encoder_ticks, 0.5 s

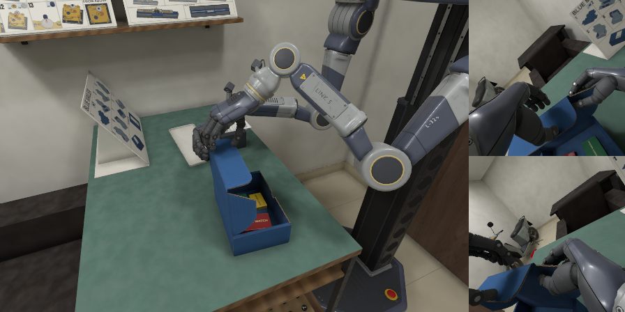R joints -7 17 25 81 65 -60 6, 584 -111 981, 20 94 -27, 98 -21 -1, 3, tips 15 34 124, 21 53 123, 5 52 125, -12 53 121, -27 53 109. L joints -11 46 -33 87 -1 -89 34, 558 -51 1041, 13 -2 -99, -98 16 -13, 43, tips 15 -20 124, 21 -78 126, 4 -78 125, -13 -79 121, -28 -81 109. Torso joints 645. Base. Camera 732 482 1387, -29 -77 -57, -93 37 -2
1970,2239,2329,2970,2783,1361,2114,3,15,34,124,21,53,123,5,52,125,-12,53,121,-27,53,109,1918,2576,1674,3038,2041,1033,2438,43,15,-20,124,21,-78,126,4,-78,125,-13,-79,121,-28,-81,109,645,0,0,2048

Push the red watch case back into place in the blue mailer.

2014,2256,2340,2954,2780,1305,2087,48,15,15,124,21,78,125,4,78,125,-13,79,121,-28,80,110,1955,2481,1660,3297,2041,849,2400,47,15,-16,124,21,-78,126,4,-78,125,-13,-79,121,-27,-81,109,644,0,0,2048
